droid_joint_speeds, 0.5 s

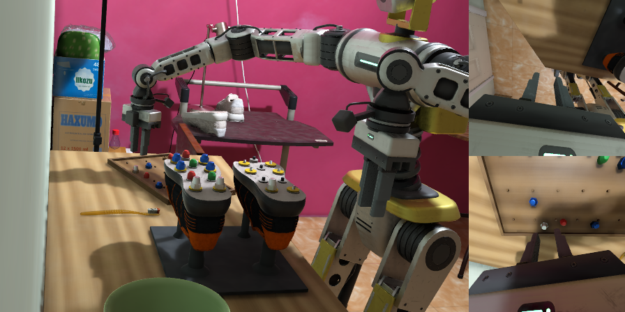R joints 81 63 -107 60 -80 66 -33, 458 -522 860, 0 0 -100, -47 88 0, 30. L joints 46 83 -35 123 -88 102 30, 330 359 1047, 0 0 -100, -14 -99 0, 30. Torso joints 462. Base. Camera 892 1043 1350, -41 -87 -28, -91 39 12

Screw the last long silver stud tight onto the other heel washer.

[-0.15, -0.09, 0.02, -0.18, 0.07, -0.11, -0.15, 0.73, 0.00, 0.00, 0.00, 0.00, 0.00, 0.00, 0.00, 0.72, 0.000, 0.000, 0.000, 0.000]
